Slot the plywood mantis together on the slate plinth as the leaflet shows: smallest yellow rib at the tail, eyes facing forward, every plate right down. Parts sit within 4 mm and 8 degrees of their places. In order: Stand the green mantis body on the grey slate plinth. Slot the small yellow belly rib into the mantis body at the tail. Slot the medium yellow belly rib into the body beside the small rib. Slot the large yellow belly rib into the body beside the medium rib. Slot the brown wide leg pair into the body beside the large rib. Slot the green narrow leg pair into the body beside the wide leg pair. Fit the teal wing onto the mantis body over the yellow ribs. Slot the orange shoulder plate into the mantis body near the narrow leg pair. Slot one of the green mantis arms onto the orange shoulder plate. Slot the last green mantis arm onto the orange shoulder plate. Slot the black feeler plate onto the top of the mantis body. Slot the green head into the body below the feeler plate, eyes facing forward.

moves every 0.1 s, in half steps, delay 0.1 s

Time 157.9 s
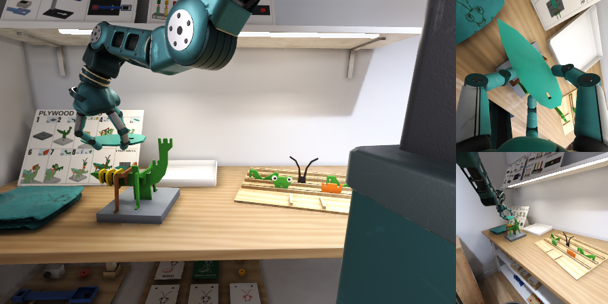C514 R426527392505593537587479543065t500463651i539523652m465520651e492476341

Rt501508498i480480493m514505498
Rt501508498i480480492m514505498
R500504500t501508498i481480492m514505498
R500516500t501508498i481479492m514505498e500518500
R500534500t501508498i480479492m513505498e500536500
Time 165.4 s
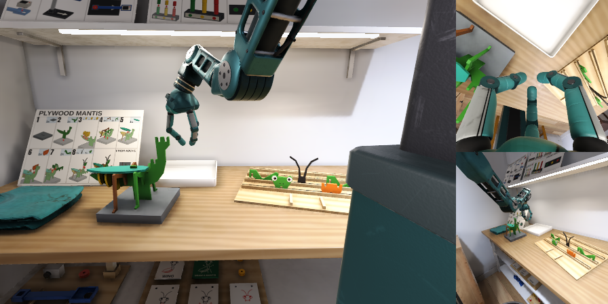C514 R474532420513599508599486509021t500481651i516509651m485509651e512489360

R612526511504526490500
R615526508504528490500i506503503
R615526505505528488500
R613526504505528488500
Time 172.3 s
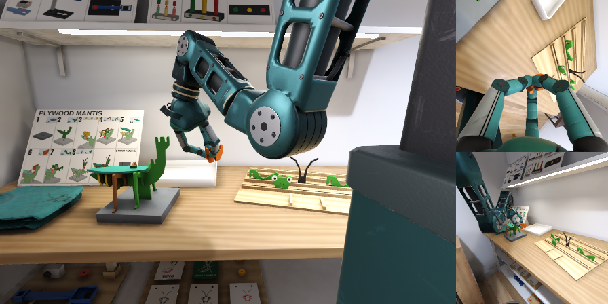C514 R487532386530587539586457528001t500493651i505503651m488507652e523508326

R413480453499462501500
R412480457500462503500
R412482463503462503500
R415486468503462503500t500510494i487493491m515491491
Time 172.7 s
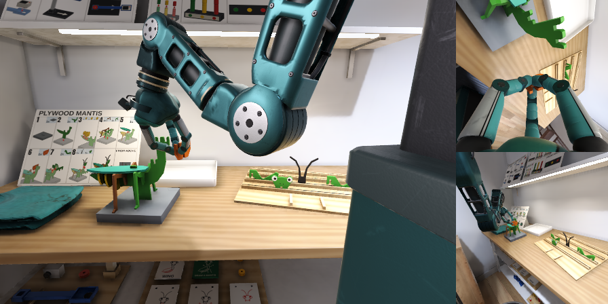C514 R468528377518587546576458550001t500493651i505503651m488507652e517506326

R426492480501464501500
R439498498500466500500
R457508520499470499500
R473516544497478497500
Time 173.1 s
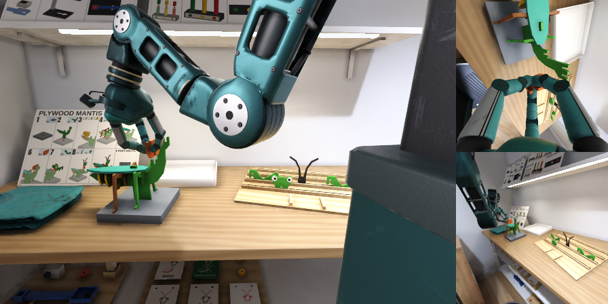C514 R453527374506586551561457567002t500493651i505503651m488507652e509504327

R485518557497486497500
R494518560499492499500
R499516551t500512493i485491489m517490489
R502510540t500510494i487492491m515491491
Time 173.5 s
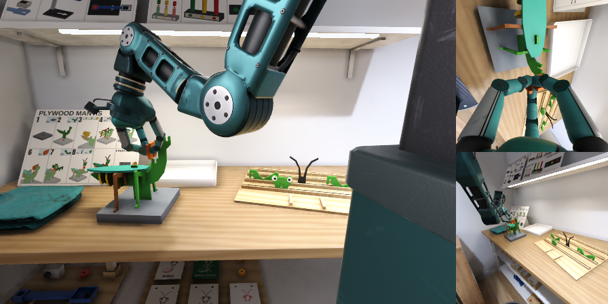C514 R450531385503587549553457573000t500494651i504502650m487507652e506501333

R504506528t500511494i487492491m518490489
R504504517t500513493i485491490m520488488
Rt500514492i483490488m522487486
hold
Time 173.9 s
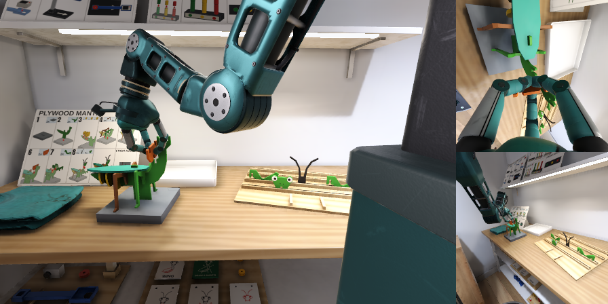C514 R451532389502587549553457573000t500494651i503502650m487507652e506500335

hold
R500498497
R501496490
R499494477
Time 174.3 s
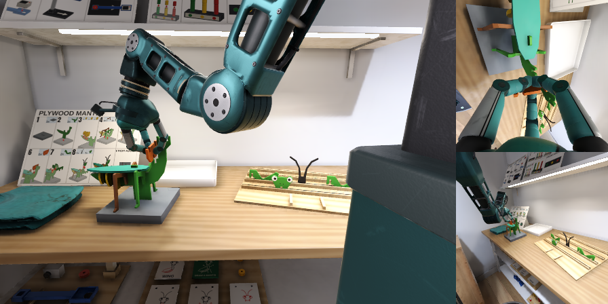C514 R451532389502587550554457573000t500494651i504502650m487507652e506500335

R500494465t500509495i488493492m516491491
R502496453500502500500
R506498449500504500500
R517504458500512503500
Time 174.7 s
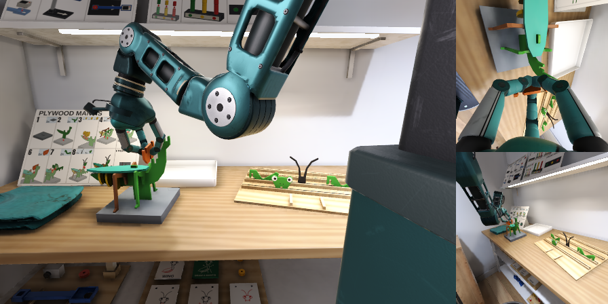C514 R451531382503587550554457572000t500494651i504502650m487507652e507502332

R530510473499520504500i488493492
R544516494499530504500
R551518509499536504500
R556520519497538506500
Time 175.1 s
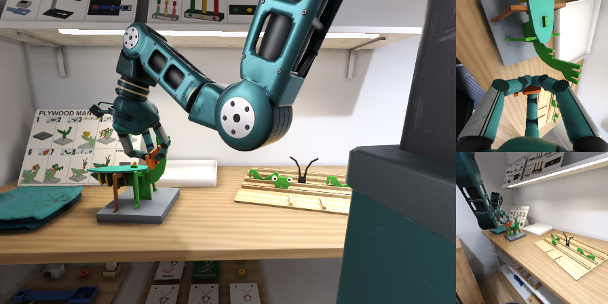C514 R458533377508587548566459562002t500492652i504503651m487507652e512505327

R559520524499536507500
R559520527500538506500
R559518530500538506500
R558516532499538507500
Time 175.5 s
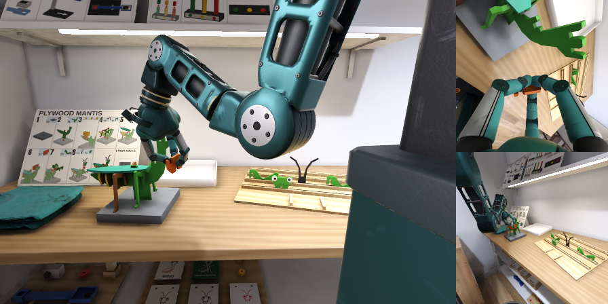C514 R470537382517588544583463542002t500492652i504503651m487507652e519507325

R557518533499536507500
R554518533499536507500
R554518536502538507500
R551518539502538507500
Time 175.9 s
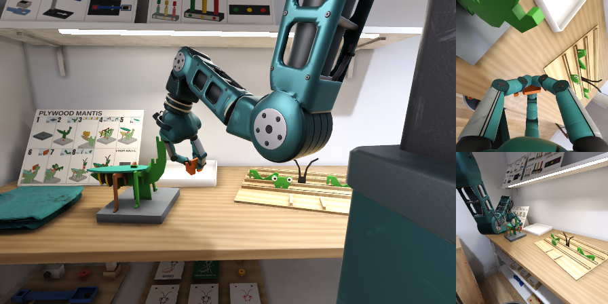C514 R482541388523590538593468520002t500492652i504503651m487507652e524508324

R550518543502538507500
R550518546500536508500
R550518549500536508500
R550520552502538507500
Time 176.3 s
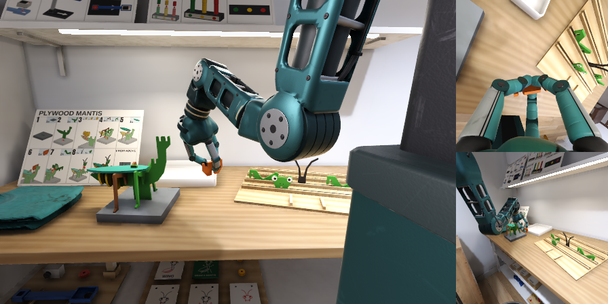C514 R493545397527591531596474494002t500492652i504503651m487507652e527508325

R550520555502538507500t500511494i487492491m517490490
R553522557503536508500t500513492i485491489m519489488
R555522559503536508500t500515491i483490487m521488486
R558522559503536508500i482490487m522487486
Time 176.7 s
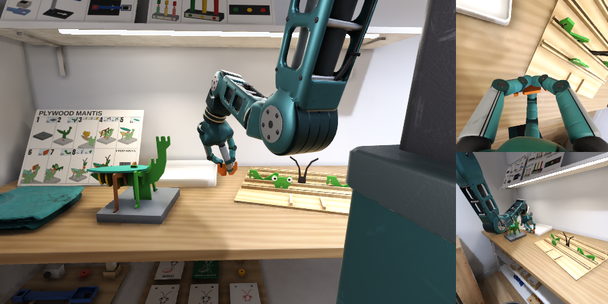C514 R504549409529592524592479468001t500493652i504503651m487507652e528508329

R562524557505536507500
R565526557505536507500t500515491
R564530551505534507500
R558530543505530507500
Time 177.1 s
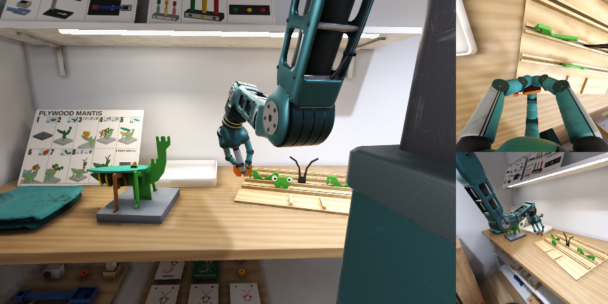C514 R517555420530594518582485444001t500493652i504503651m488507652e530506335

R548532531503524506500
R531530520503514503500
R516526509503508500500
R507516504t500513492i485491489m519489488
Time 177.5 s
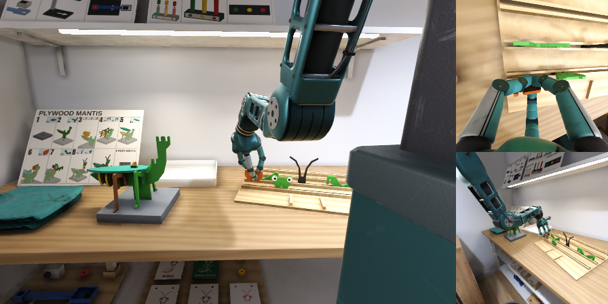C514 R525561426529594515573489433001t500493652i504503651m488507652e532505340

Rt500510494i488493492m515491491
hold
hold
R497504497500500497500
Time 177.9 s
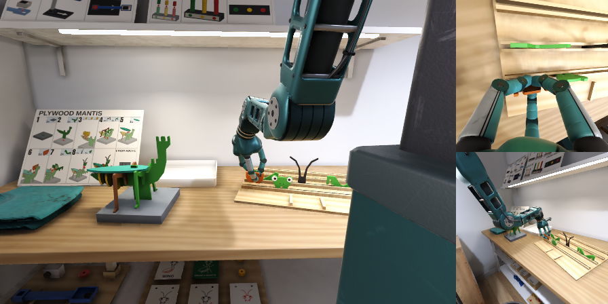C514 R526562426530594516572489432002t500492652i504503651m488507652e532505340

R494508497500500494500
R494506497498500496500
hold
R500500500
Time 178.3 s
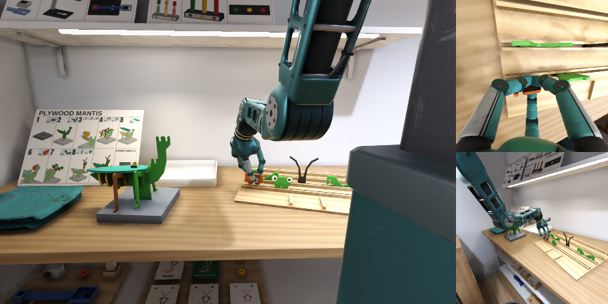C514 R525564426532594515572486432002t500492652i504503651m487507652e531504340

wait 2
R500504500499502499500
R500508500
R500508500
R501506499
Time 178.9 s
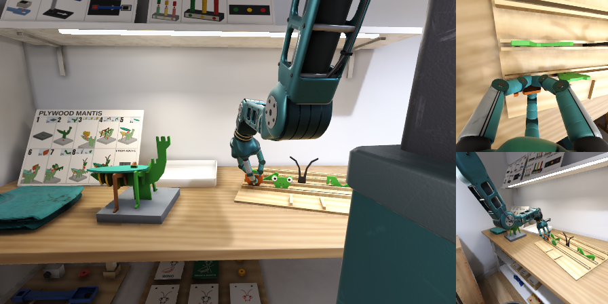C514 R525564426533593514571486431002t500492652i504503651m487507652e531504341

R500504497
R500504494
hold
R500504497494500500500t500511494i487492491m517490490
